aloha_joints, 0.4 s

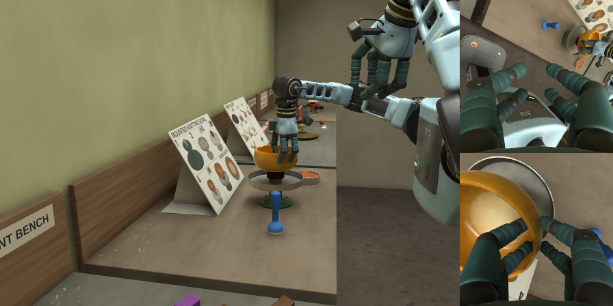R joints 106 61 -92 108 -84 100 108, 458 -275 173, 4 -7 -100, -48 87 -9, 5, tips 19 -11 131, 19 10 131, -19 10 131, -19 -11 131. L joints 130 63 -59 121 -42 98 20, 264 146 423, 27 -46 -85, 42 -74 53, 22, tips 18 19 131, 19 -19 132, -19 -19 131, -19 19 131. Torso joints 672. Camera 353 933 482, 22 -95 -23, -98 -22 -2
[2.264, 1.106, -1.038, 2.104, -0.736, 1.717, 0.348, 0.19, 0.018, 0.019, 0.131, 0.019, -0.019, 0.132, -0.019, -0.019, 0.131, -0.019, 0.019, 0.131, 1.849, 1.058, -1.611, 1.877, -1.462, 1.747, 1.887, 0.05, 0.019, -0.011, 0.131, 0.019, 0.010, 0.131, -0.019, 0.010, 0.131, -0.019, -0.011, 0.131, 0.672]

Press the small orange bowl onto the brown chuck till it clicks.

[2.264, 1.107, -1.037, 2.105, -0.736, 1.718, 0.347, 0.19, 0.018, 0.020, 0.131, 0.019, -0.019, 0.132, -0.019, -0.019, 0.131, -0.019, 0.020, 0.131, 1.849, 1.057, -1.611, 1.878, -1.462, 1.747, 1.889, 0.00, 0.019, 0.020, 0.110, 0.019, -0.032, 0.095, -0.019, -0.032, 0.095, -0.019, 0.034, 0.094, 0.672]
